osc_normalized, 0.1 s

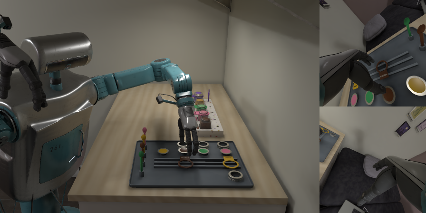R 444 -314 360, 0 0 -100, 100 0 0, 96, tips 15 -12 123, 21 106 124, 4 106 125. L 622 168 65, 1 -1 -100, -70 71 -1, 83, tips 15 2 124, 24 -96 125, 7 -95 125. Base. Camera 984 -692 566, -45 82 -36, 88 48 0

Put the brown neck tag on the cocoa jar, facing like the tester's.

[0.000, 0.000, 0.000, 0.000, 0.000, 0.000, -1.00, 0.000, 0.000, 0.000, 0.000, 0.000, 0.000, 0.000, 0.000, 0.000, 0.013, -0.037, -0.033, 0.003, 0.001, -0.026, -0.72, 0.000, 0.000, 0.000, 0.000, 0.000, 0.000, 0.000, 0.000, 0.000, 0.000, 0.000, 0.000]
